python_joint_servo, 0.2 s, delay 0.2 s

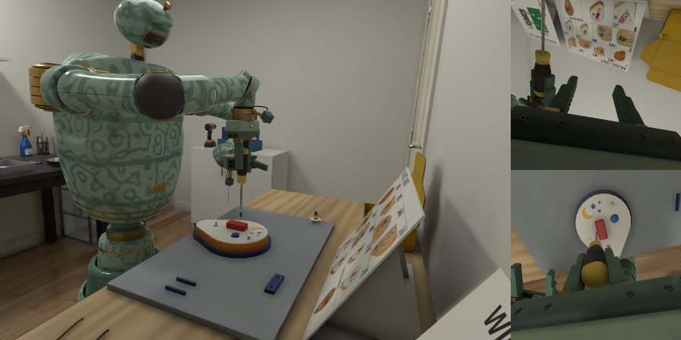R joints 95 7 -82 96 129 -122 -46, 423 36 1004, 2 0 -100, -5 -100 0, 29. L joints 76 69 -125 141 -44 -69 -45, 406 170 968, 87 -49 -6, 49 87 0, 56. Torso joints 305. Base. Camera 795 -705 1150, -40 90 -19, 91 42 4
right.servo_j([1.664, 0.116, -1.424, 1.680, 2.245, -2.122, -0.807])
right.gripper.move(0.029)
left.servo_j([1.334, 1.203, -2.174, 2.459, -0.774, -1.207, -0.781])
left.gripper.move(0.056)
torso.move(0.305)
base.move(0.000, 0.000, 0.000)

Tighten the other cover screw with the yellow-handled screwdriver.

right.servo_j([1.499, 0.178, -1.217, 1.644, 2.277, -2.420, -1.667])
right.gripper.move(0.019)
